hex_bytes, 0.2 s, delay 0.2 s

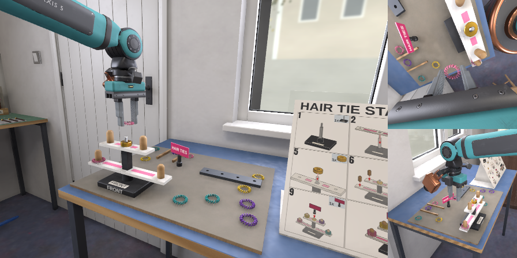R -203 126 615, 1 100 0, -61 1 -79, 37. Camera 1059, 1 23 97, 100 -3 0

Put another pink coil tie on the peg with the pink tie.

7B29178C980F7EA866B31
